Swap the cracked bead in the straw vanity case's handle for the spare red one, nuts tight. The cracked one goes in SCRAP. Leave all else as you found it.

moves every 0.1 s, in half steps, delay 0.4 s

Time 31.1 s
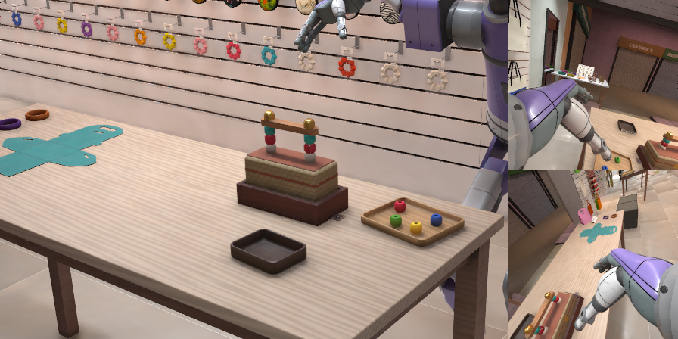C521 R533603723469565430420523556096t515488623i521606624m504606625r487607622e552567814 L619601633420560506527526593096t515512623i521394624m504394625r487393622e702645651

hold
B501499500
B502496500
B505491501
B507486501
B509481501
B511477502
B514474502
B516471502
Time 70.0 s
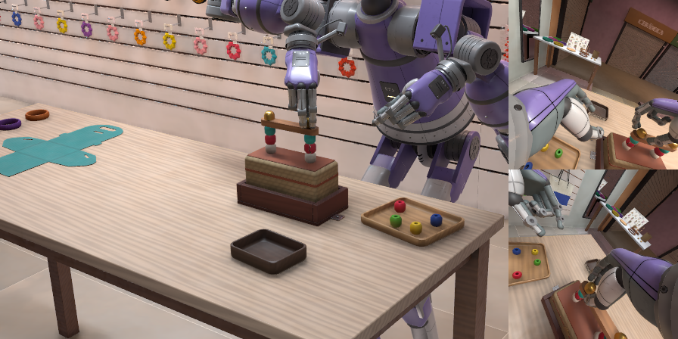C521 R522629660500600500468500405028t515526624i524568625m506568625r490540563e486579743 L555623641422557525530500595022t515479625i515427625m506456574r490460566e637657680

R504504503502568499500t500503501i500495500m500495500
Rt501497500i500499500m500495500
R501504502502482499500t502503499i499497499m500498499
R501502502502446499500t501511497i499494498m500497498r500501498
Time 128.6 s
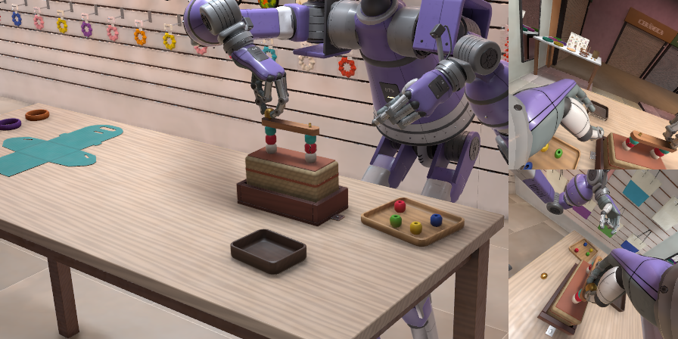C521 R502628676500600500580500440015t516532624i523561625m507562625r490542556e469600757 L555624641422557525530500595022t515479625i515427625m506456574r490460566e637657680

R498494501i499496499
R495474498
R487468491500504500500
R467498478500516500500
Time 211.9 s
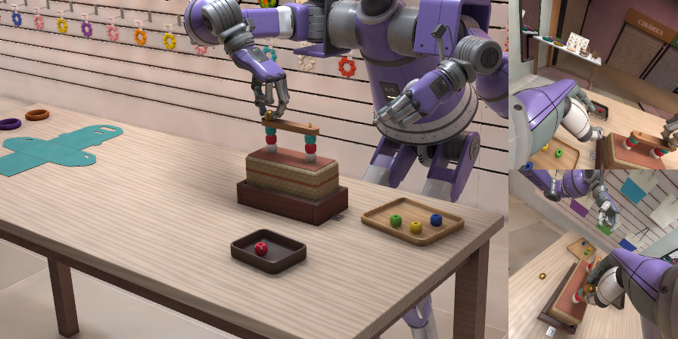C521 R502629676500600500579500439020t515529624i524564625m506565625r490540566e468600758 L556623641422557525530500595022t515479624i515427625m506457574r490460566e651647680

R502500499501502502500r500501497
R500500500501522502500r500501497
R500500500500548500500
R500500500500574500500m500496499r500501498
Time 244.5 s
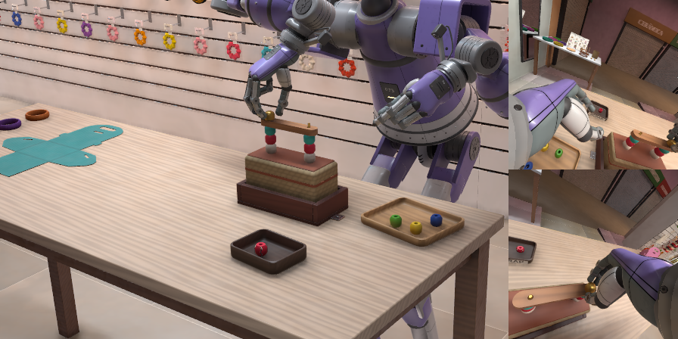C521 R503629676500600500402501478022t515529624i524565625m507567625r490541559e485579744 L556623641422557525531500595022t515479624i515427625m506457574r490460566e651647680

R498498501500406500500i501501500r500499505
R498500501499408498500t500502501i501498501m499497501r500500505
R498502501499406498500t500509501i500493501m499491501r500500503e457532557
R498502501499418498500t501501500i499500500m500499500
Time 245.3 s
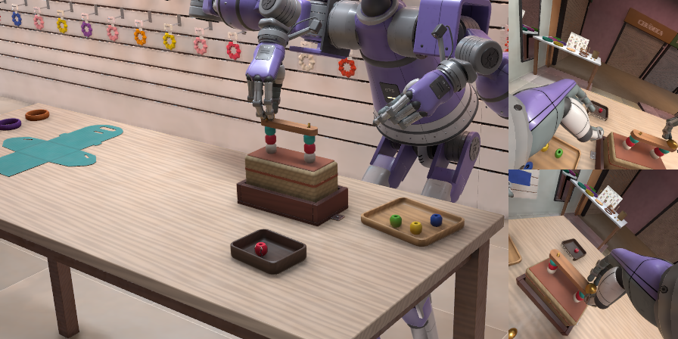C521 R503629676499600501474500403019t515531625i524564626m506564626r490540566e468587764 L556623641422557525531500595022t515479624i515427625m506457574r490460566e651647680

Rr500500497
hold
R500500500500506500500t501511496r500500497
R500500500500522500500m499493497
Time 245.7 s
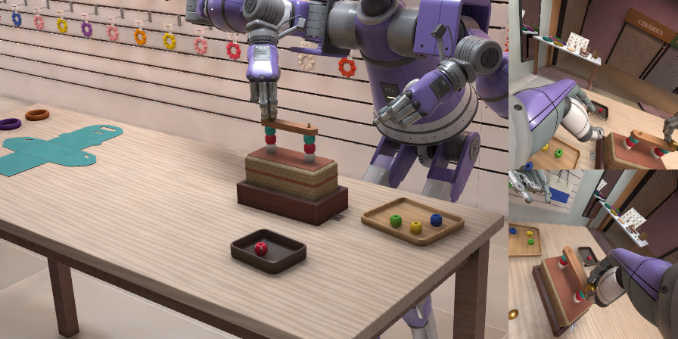C521 R503629676500600500490500401014t515533623i523561624m506563625r490540563e467589765 L556623641422557525531500595022t515479624i515427625m506457574r490460566e651647680

R502502499500538500500t501513496i499495499m499491497r500501497
R501500497500550500500
R499500498500554500500t503513496i499495498r500501498
R500502500500556500500t504513496r500501498e525474470
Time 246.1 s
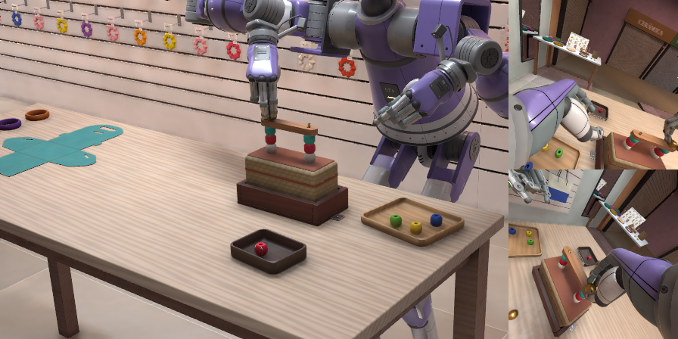C521 R502629676500600500486500401015t515533624i524562625m507564625r490540560e467588765 L556623641422557525531500595022t515479624i515427625m506457574r490460566e651647680

R500502500501552502500t505510497i499497499m500492497r500501499
R500502500501530502500i499498500r500501500
R500500500499486498500r500501501
Rr500500501
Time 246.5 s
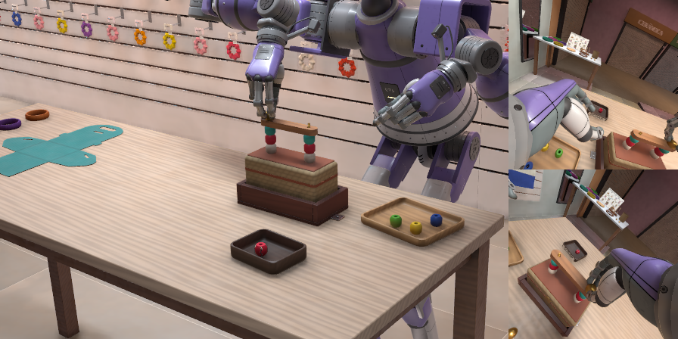C521 R503629676500600500452500412013t513534623i523560624m506563625r490541557e471584759 L556623641422557525531500595022t515479624i515427625m506457574r490460566e651647680

Rr500500501
R500502500
hold
R498502501500506500500r500500501
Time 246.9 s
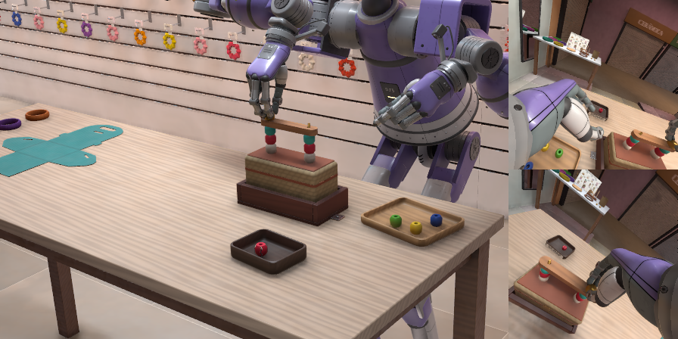C521 R503629676500600500444500417012t515534623i523560625m506563625r490543557e472583759 L556623641422557525531500595022t515479624i515427625m506457574r490460566e651647680

R498504501501520502500t502509498
R500506500503536501500
R500506500503546501500
R498506501501544502500e528482471
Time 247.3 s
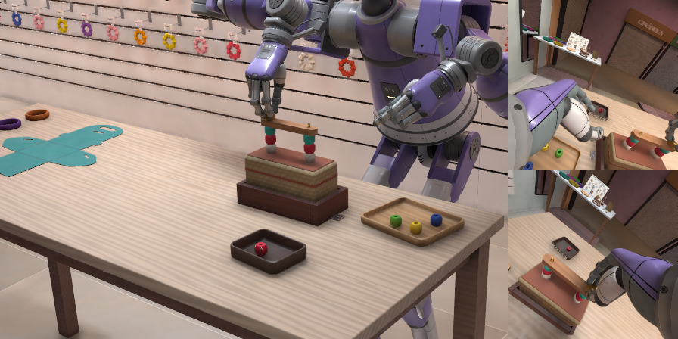C521 R503629676500600500445500417012t516535623i523560625m506563625r490543558e472584759 L556623641422557525531500595022t515479624i515427625m506457574r490460566e651647680

R499506503500534500500
R500500500500486500500t506510497m499490496
hold
hold
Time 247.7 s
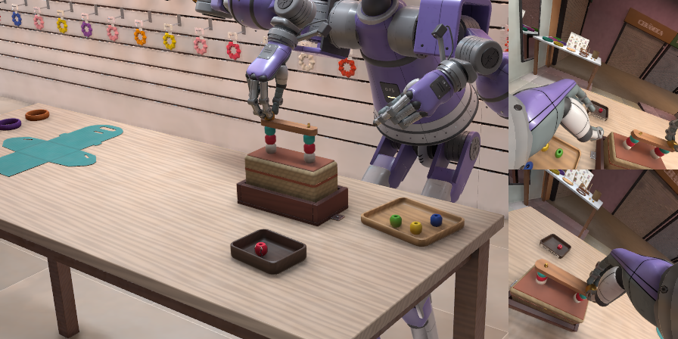C521 R503629676500600500428500431013t514534624i523559625m507564626r490542558e475582754 L556623641422557525530500595022t515479624i515427625m506457574r490460566e651647680

R500502500
hold
R500504500502508499500
R498506501501522497500
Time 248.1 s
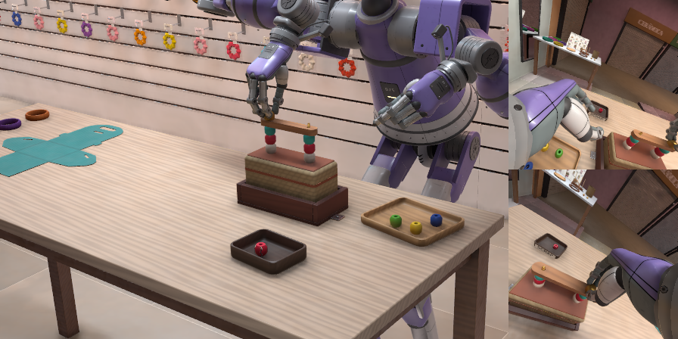C521 R503628676500600500427500432012t515535624i523559625m506563625r490543558e476581754 L556623641422557525531500595022t515479624i515427625m506457574r490460566e651647680

R498506501499536498500
R500506500500548500500
R501506502502552499500
R501508502502554499500
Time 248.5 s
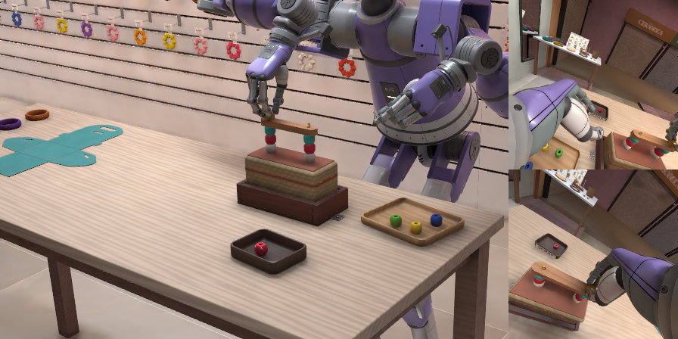C521 R503629676500600500424500435012t515535624i523559625m506563625r490543558e477581752 L556623641422557525531500595022t515479624i515427625m506457574r490460566e651647680

R499506503503544501500e532492471
R499506503503524501500
R501500502499490498500m499489496e490504507
hold
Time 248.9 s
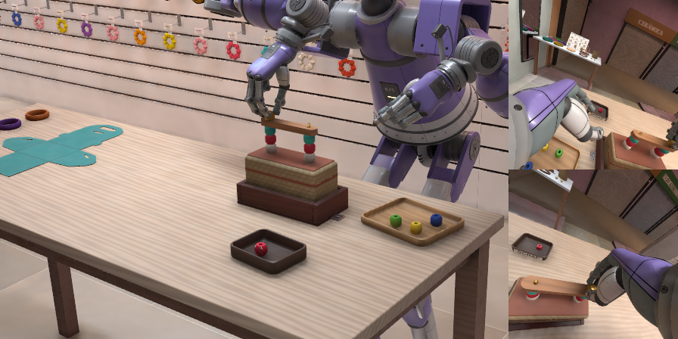C521 R503629675501600499409500459011t516535623i523559624m506563625r490542558e481580747 L556623641422557525530500595022t515479624i515427625m506457574r490460566e651647680

hold
R500502500t499508498i500499500
hold
Rt499505499m500494498
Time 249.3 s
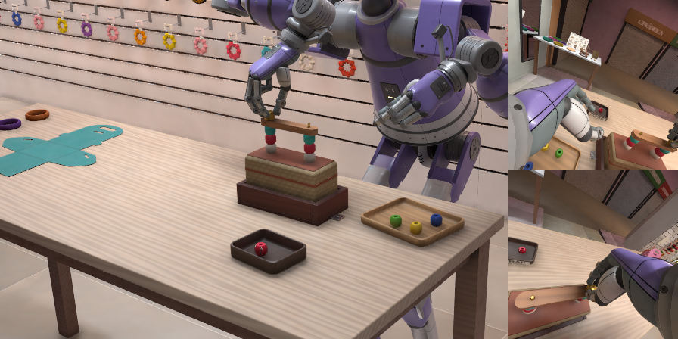C521 R503628675501600499404501471010t518536623i523558624m506563625r490542558e483580745 L556623641422557525531500595022t515479624i515427625m506457574r490460566e651646680

R500504504501500502500t500501500i500501500m500499500
R500504504502494504500t500499500m500501500
R500506504503480501500t500498500i500502500m500501500
R498506505502462499500t500497500i500502500m500501500
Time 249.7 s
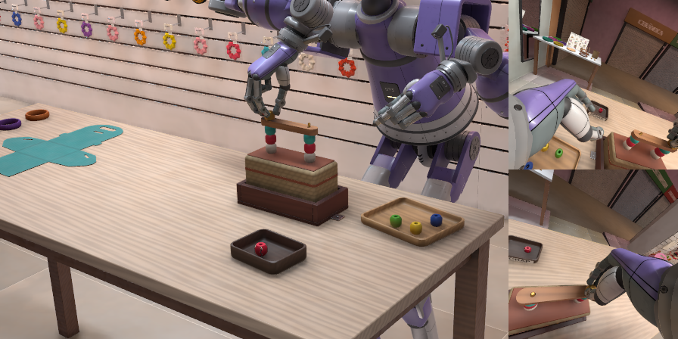C521 R503628675501600499404501470009t518536624i523558624m506563625r490542558e483580745 L556623641422557525531500595022t515479624i515427625m506457574r490460566e651647680

R498506505500442500500t500497500i500503500m500502500
R497506504500426500500t498492500i500507500m500506499r500499502
R499504503502422499500i500509501r500499504e455520553
R498502501499420498500t497494501i500509501m500502500r500499505
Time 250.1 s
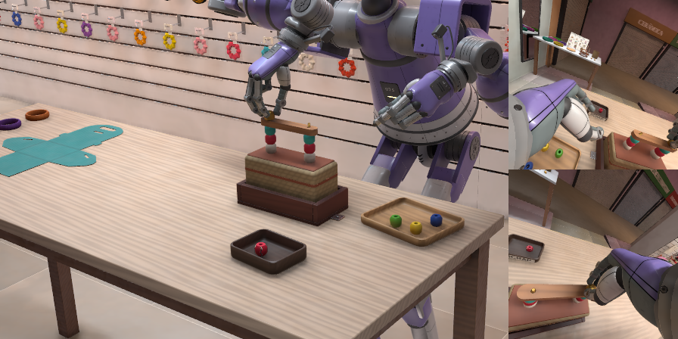C521 R503629676500600500408500461013t519534624i523560624m506565626r490542558e481580748 L556623641422557525531500595022t515479624i515427625m506457574r490460566e651647680

R498500501499420498500i500504501r500499505
R498500501499420498500i501500500e469528545
R500502500500418500500t499499500
R497500499497432499500
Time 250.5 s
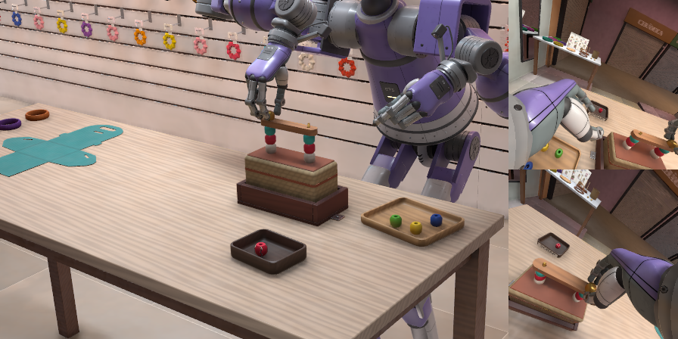C521 R502629676499600501440500420028t517527624i523568625m506570625r490541561e471585759 L556623641422557525531500595022t515479624i515427625m506457574r490460566e651647680

R497500499497462499500i500499500r500500501
hold
hold
Rt500505500i500496500m500496500
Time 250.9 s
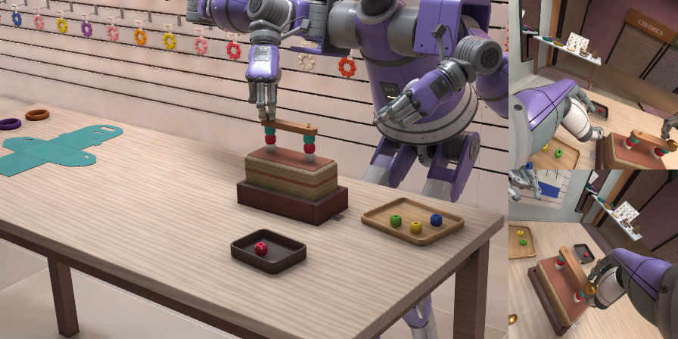C521 R502630676499600500495500400031t515524625i524570625m506569625r490541565e466591766 L556623641422557525531500595022t515479624i515427625m506457574r490460566e651647680

Rt500511500i500491500m500490500
Rt500503500i500499500m500499500
Rt501510497i499496499m500496498r500500498
Rt501516495i499493498m500493497r500500497
